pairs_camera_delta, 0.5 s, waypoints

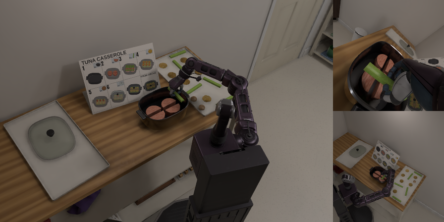R 48 -87 1820, -7 67 74, -84 36 -41, 9, tips 15 23 91, 17 52 92, 5 38 53, -8 35 48, -18 35 43. Base. Camera 1398, 6 -67 -74

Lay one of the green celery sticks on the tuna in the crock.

position x=-8 y=+7 z=+1 rotation rx=+0.1 ry=-1.9 rz=-1.5 grip=-9 thumb thumb_x=+0 thumb_y=+6 thumb_z=-3 index index_x=+0 index_y=-9 index_z=-5 middle middle_x=+0 middle_y=+0 middle_z=+0 ring ring_x=+0 ring_y=-1 ring_z=+1 little little_x=+0 little_y=+0 little_z=+0 | base forward=+0 left=+0 turn_left=+0.0
